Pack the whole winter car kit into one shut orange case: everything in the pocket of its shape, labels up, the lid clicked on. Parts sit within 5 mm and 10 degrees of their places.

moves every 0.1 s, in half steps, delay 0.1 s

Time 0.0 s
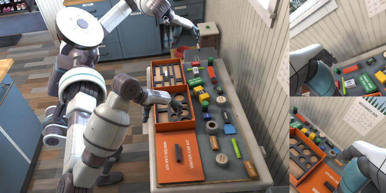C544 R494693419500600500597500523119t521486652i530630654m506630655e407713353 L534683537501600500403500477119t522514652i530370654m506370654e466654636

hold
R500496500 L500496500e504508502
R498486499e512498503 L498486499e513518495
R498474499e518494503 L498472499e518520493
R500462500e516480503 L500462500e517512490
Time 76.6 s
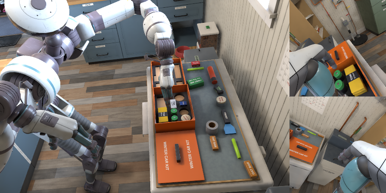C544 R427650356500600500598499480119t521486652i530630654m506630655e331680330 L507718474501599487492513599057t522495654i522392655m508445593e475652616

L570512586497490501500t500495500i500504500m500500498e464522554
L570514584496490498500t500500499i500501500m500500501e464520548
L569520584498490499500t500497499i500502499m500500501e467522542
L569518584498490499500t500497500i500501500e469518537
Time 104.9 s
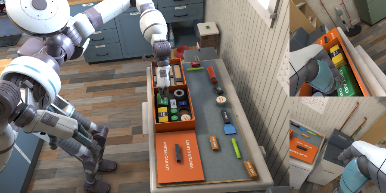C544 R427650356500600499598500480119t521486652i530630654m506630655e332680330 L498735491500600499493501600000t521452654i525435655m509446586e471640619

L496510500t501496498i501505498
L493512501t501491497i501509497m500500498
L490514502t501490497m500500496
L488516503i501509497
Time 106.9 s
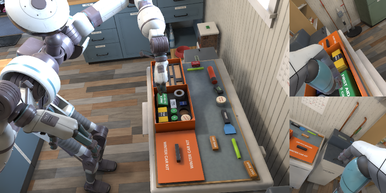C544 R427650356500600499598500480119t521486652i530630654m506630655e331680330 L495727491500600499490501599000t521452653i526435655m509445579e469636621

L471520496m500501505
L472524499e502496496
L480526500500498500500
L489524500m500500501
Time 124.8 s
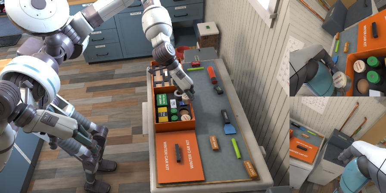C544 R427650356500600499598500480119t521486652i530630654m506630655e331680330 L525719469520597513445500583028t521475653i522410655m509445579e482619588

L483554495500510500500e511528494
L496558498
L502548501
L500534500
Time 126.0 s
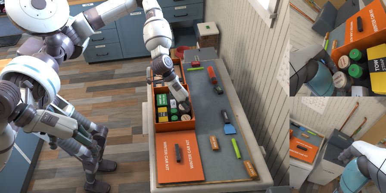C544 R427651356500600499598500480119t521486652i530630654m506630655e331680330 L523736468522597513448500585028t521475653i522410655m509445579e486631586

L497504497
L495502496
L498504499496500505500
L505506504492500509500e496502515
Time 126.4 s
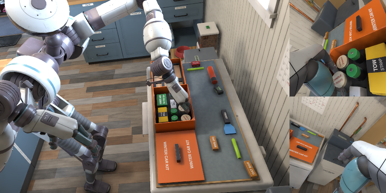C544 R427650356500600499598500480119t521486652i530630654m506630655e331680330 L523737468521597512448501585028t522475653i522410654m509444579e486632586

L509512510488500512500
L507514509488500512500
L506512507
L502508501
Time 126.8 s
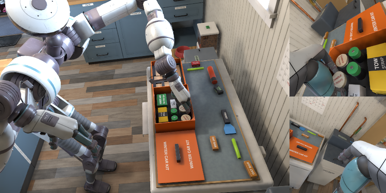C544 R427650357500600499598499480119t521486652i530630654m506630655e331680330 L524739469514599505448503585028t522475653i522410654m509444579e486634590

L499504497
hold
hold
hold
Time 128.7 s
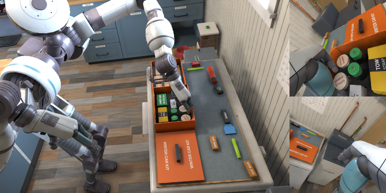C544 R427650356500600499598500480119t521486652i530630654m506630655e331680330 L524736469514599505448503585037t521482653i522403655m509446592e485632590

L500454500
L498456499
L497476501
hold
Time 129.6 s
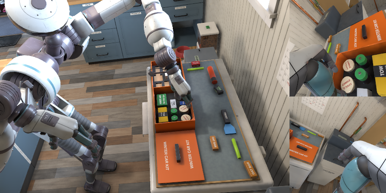C544 R427650356500600499598500480119t521486652i530630654m506630655e331680330 L524727469514599505448503585036t521481653i522403655m509446593e483626591

Lt500523501i507475501m498471551
Lt501524499i507474498m500442553
Lt501520496i506484497m502430535
Li506492498
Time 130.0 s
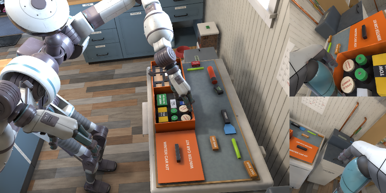C544 R427650356500600499598500480119t521486652i530630654m506630655e331680330 L524727469514599505448503585094t521505654i529375655m507408649e483626591

Lt500506498m502475501
hold
hold
Lm500499500
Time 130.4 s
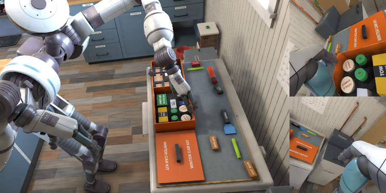C544 R427650356500600499598500480119t521486652i530630654m506630655e331680330 L524727469514599505448503585119t521514652i534371654m509370654e483626591

L499492502500502500500t500491502i500503501m500503501
L499470508500506500500t500488502i500506501m500507501
L497452518500512500500t500486501i500509500m500510500
L494454530499522502500t500488500i500510500m500511500e474478545
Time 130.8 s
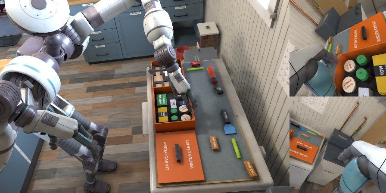C544 R427651356500600500598500480119t521486652i530630654m506630655e331680330 L523722470514599505452503587105t522503654i534377655m509377655e481622594

L491466542499530502500t500490500i500510500m500511500e474498556
L490480548499534502500t500490500i500510500m500511500e474510561
L490488548499536502500t500489500i500511500m500511500e476516555
L490498548499538502500t500488500i500511500m500511500e479528554
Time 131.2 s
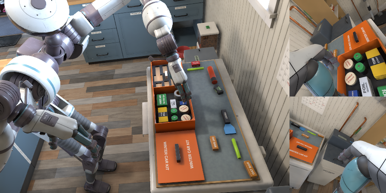C544 R427650356500600499598499480119t521486652i530630654m506630655e331680330 L521716480515599501473503596079t522490653i534390655m509390655e475623606

L490500548499538502500t500489500i500511500m500511500
L490502550501538503500t500490500i500511500m500511500
L489508552501538503500t500492500i500511500m500511500
L490510550499538502500t500492500i500511500m500511500
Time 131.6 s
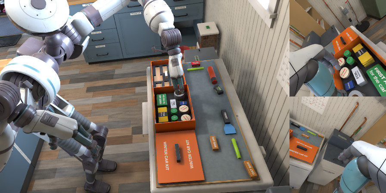C544 R427650356500600500598499480119t521486652i530630654m506630655e331680330 L519717490515599497501503600053t522477653i534404655m509404655e471633617

L490512550499538502500t500492500i500511500m500511500e485550535
L490514550501538503500t500491500i500507500m500506500e488538528
L490514550501538503500t500497500i500506500m500506500
L490512548499538502500t500497500i500504500m500504500
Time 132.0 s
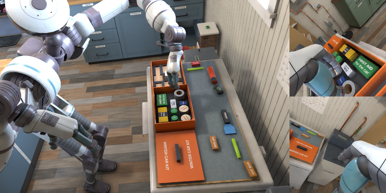C544 R427650356500600500598499480119t521486652i530630654m506630655e331680330 L517719500513599493528503596034t522468653i534415655m509414655e468643624

L490514550499538502500i500502499m500502499
L490514550501538503500t500501500i500501500m500501500
L491514551501538503500t500500499e498516504
L491514551501538503500t500496499i500502500m500503500e499512502
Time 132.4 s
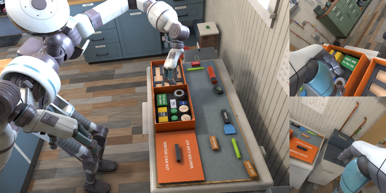C544 R427650356500600499598499480119t521486652i530630654m506630655e331680330 L515721510510599489553504585032t522469653i534417655m509417655e466648627

L490514550504538502500t500499500i500501500m500501500e499510502
L490516550504538502500i500501500m500501500e499508502
L490514548501538503500t500501500i500499500m500499500
L492514549501538503500t500499500i500499500
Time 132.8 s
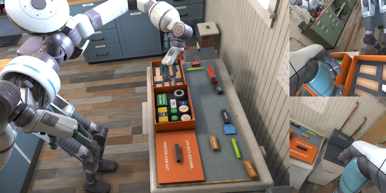C544 R427650356500600499598500480119t521486652i530630654m506630655e331680330 L512724520506599487574504567029t522467653i534418655m509418655e465651628

L492514549504536502500i501500500
L491514551504536502500i500501500
L491514551502538501500e504500495
L490516550502538501500
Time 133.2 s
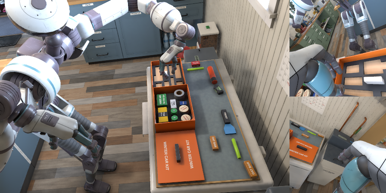C544 R427650356500600499598500480119t521486652i530630654m506630655e331680330 L510727531503599486589504545028t522466653i534418655m509418655e465652629

L490514548504538502500
L492514549504538502500
L491514546504536502500
L492514544504532502500e501492498
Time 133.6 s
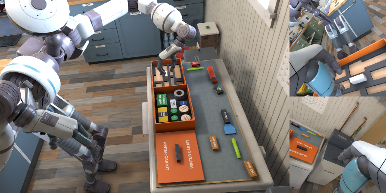C544 R427650356500600499598500480119t521486652i530630654m506630655e331680330 L508729541498599486598504520028t522466653i534418655m509418655e465653629

L492510538502528501500e501484498
L494508530502524501500e501486498
L495506522502518501500e500498500
hold
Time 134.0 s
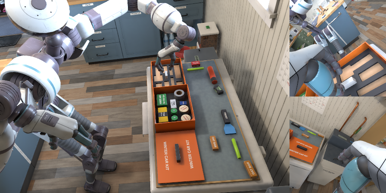C544 R427650356500600499598500480119t521486652i530630654m506630655e331680330 L507731547496599487600505502028t522466653i534418655m509418655e465651629

hold
L500502500
hold
hold
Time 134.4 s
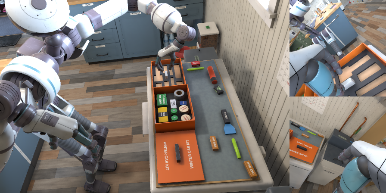C544 R427650356500600499598500480119t521486652i530630654m506630655e331680330 L507731548495599487600505501028t522466653i534418655m509418655e465651629

L497518501501500498500
L497534501499500497500
L497542501
L499538502
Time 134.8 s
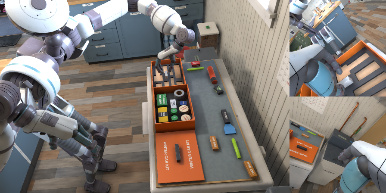C544 R427650356500600499598500480119t521486652i530630654m506630655e331680330 L506737548497599487600504501028t522466653i534418655m509418655e465654629

L500534500e504508495
L500524500e504502495
L500512500
hold
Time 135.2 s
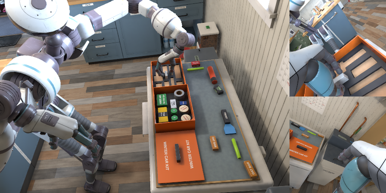C544 R427651356500600499598500480119t521486652i530630654m506630655e331680330 L506742548496599487600504501028t522466653i534418655m509418655e466655628

hold
hold
Lt500499500i500502500m500502500
Lt500496500i500505500m500505500
Lm500505500
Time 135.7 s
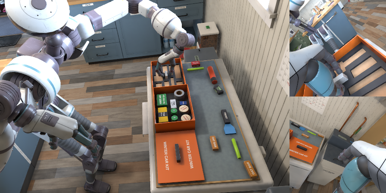C544 R427650356500600499598500480119t521486652i530630654m506630655e331680330 L506742548497599487600504501025t522465653i534420655m509419655e465655628

Lt500496500i500505500m500505500
Lt500496500i500505500m500505500
Li500505500m500505500
Lt499496500i500505500m500505500
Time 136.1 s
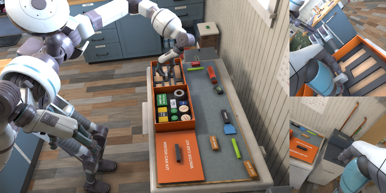C544 R427650356500600499598500480119t521486652i530630654m506630655e331680330 L506742548497599487600504501014t522460653i534426655m509426655e465655628

Lt499496500i500500499m500501500
Lt499500500i500501500m500501500
Lt501491497i499505498m499505497
Lt502482494i498511497m499510496
Lt503476491i498514495m499513494
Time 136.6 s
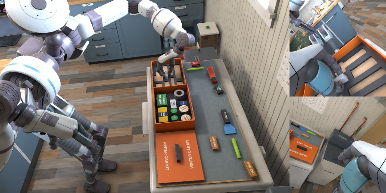C544 R427650356500600499598500480119t521486652i530630654m506630655e331680330 L506742548497599487600504501009t522458653i534428654m509428654e465655628

L498498499
L500484500t503476491
L500468500
L500444500
L500424500e493470506
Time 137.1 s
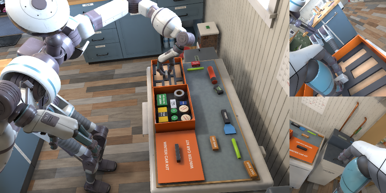C544 R427650356500600499598500480119t521486652i530630654m506630655e331680330 L506738548496599487600504501008t522457653i534429654m509429654e465654629

L501406498e490464509
L500398496500496500500e491464507
L499416487500484500500e491470507
L501440478499474502500
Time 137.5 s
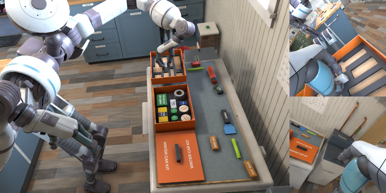C544 R427650356500600499598500480119t521486652i530630654m506630655e331679330 L506719547497599487600503504008t522457653i534429654m509429654e462646631

L500462474499468502500
L501474472500464500500
L502484470500464500500
L500488470500462500500e488496512
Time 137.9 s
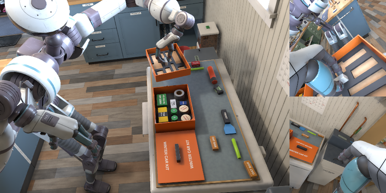C544 R427651356500600499598500480119t521486652i530630654m506630655e331680330 L507712541500599487596504528008t522457653i534429654m509429654e461646633

L500492470498462499500e489496511
L500494470498462499500e489496511
L500496470498462499500e489496511
L500498470498462499500
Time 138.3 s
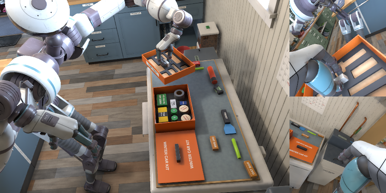C544 R427650356500600499598500480119t521486652i530630654m506630655e331680330 L507710535503599487585504553008t522457653i534429654m509429654e458644635

L500498470498464499500
L500498470498464499500
L500498470500462500500
L500498470500462500500e489496511
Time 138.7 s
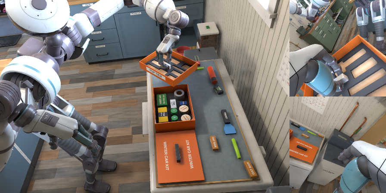C544 R427650356500600499598500480119t521486652i530630654m506630655e331680330 L507710528506599489567504574008t522457653i534429654m509429654e456645637

L501496468498462499500e488492508
L501496468498462499500e487490510
L500498470498462499500e491494507
L500498470499464497500e491492507
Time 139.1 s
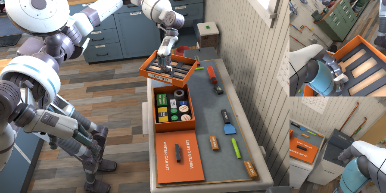C544 R427651356500600499598500480119t521486652i530630654m506630655e331680330 L508710522508599491544505590008t522457653i534429654m509429654e454643638

L502498470499462497500e492484503
L500500470501462498500
L501496468500462500500
L501496468500462500500
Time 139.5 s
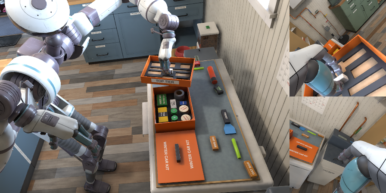C544 R427650356500600499598500480119t521486652i530630654m506630655e331680330 L508710515511599494518504598008t522457653i535429654m509429654e454640638

L503498468501462498500
L503498468499462497500e503464488
L501498468499462497500
L500496470501464498500
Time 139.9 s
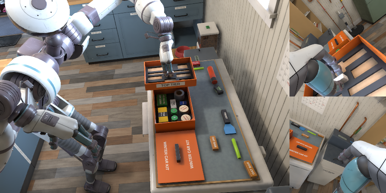C544 R427651356500600499598500480119t521486652i530630654m506630655e331680330 L509710509512599497490505599008t522457653i535429654m509429654e455633635

L501496468501464498500e515478480
L503498468501462498500e519494480
L503496468499462497500
L503498468499462497500
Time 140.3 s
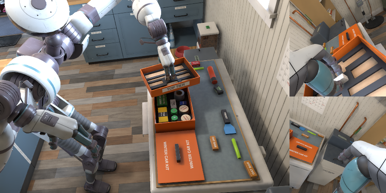C544 R427650356500600499598500480119t521486652i530630654m506630655e331680330 L509710502512599500464504593008t522457653i535429654m509429654e459630631

L503494468501462498500
L503496468500462500500
L501496468500462500500
L501498468501462498500e535486450
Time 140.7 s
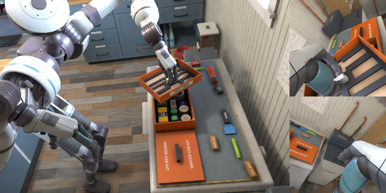C544 R427650356500600499598500480119t521486652i530630654m506630655e331679330 L510710496511599503440504580008t522457653i535429654m509429654e465628623

L503496468501462498500e535484450
L503494467499464497500e534486447
L502494466499464497500t504476491i497513495e535488439
L501498468500462500500e536490437
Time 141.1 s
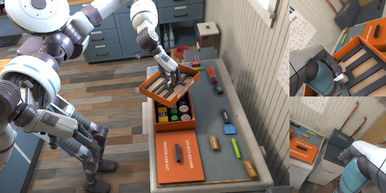C544 R427651356500600499598500480119t521486652i530630654m506630655e331680330 L510709489511599506420505560008t522457653i534429654m509429654e473626612

L501496468500462500500e534484432
L503496468503464499500e532482429
L503496468503464499500e531486426
L501498468500462500500e529488427
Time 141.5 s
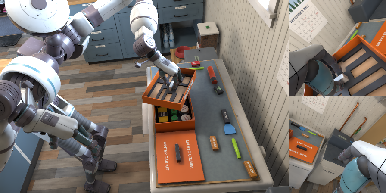C544 R427650356500600499598500480119t521486652i530630654m506630655e331679330 L511709482508599509407505536008t522457653i534429654m509429654e480623597

L500502470500464500500e525488426
L502508470502466501500
L501514472502470501500
L501522478502474501500
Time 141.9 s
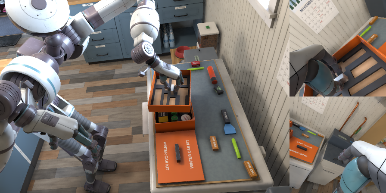C544 R427650356500600499598500480119t521486652i530630654m506630655e331679330 L511710476505599510401504511008t522457653i534429654m509429654e485623582

L501530487501484498500
L500532496501492498500
L498522499e506510487
Le501498494
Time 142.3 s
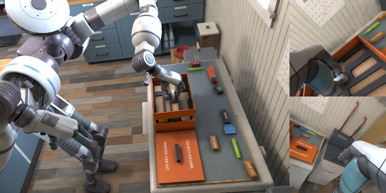C544 R427651356500600499598500480119t521486652i530630654m506630655e331680330 L511717473504599511400504500008t522458653i534429654m509429654e488626576

hold
hold
hold
hold
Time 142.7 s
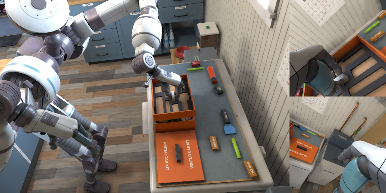C544 R427650356500600499598500480119t521486652i530630654m506630655e331680330 L511717473505599511400505500008t522458653i534429654m509429654e488626576

L504512502499500502500
L505524504498502504500
L503526503
L501514503
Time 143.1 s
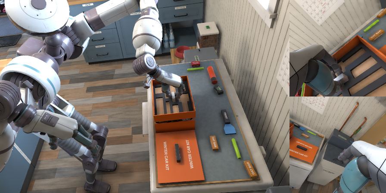C544 R427651356500600499598500480119t521486652i530630654m506630655e331680330 L512721474503599511400503501008t522458653i534429654m509429654e488629577

L497504503
L493498506
L494500504501500503500
L498506499e500496489
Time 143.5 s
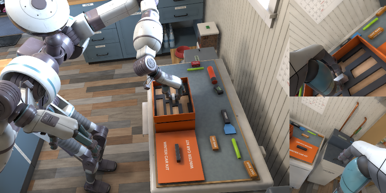C544 R427650356500600499598500480119t521486652i530630654m506630655e331680330 L511723475503599511400503501008t523457653i534429654m509429654e488630578

L501510498
L501508498502500501500
hold
hold
